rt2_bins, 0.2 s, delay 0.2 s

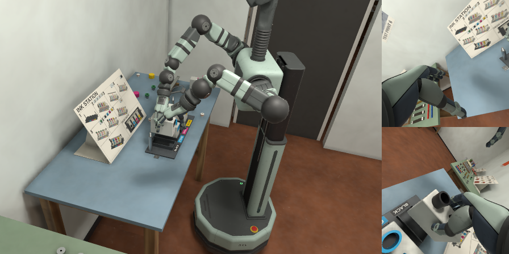R 478 94 976, 0 -1 -100, 27 96 -1, 41, tips 13 12 104, 17 66 105, 4 65 105, -11 65 102. L 453 359 1137, 0 0 -100, -100 0 0, 81, tips 13 10 103, 18 -89 104, 3 -89 105, -11 -90 102. Base. Camera 510 1336 1864, -11 -80 -59, -99 8 7

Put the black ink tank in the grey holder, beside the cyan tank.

0 128 128 120 128 128 128 174 128 128 128 128 128 128 128 128 128 128 128 128 128 128 128 128 128 128 0 128 128 128 128 128 128 128 128 128 128 128 128 128 128 128
